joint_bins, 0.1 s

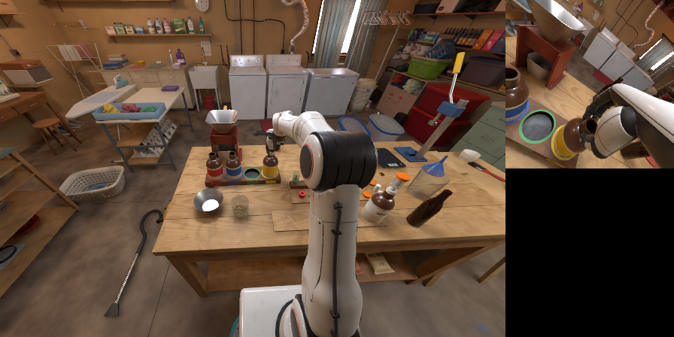R joints 0 25 88 -11 33 -5, 781 11 186, 3 -1 -100, 100 -3 3, 30, tips 21 42 176, 34 92 177, 8 95 178, -14 61 80, -31 60 72. Torso joints 573. Base. Camera 26 152 748, 75 -4 -66, -5 -100 0

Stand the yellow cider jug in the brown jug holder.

128 128 128 128 129 128 59 128 128 128 128 128 128 128 128 128 128 128 128 128 128 128 128 128 128 128
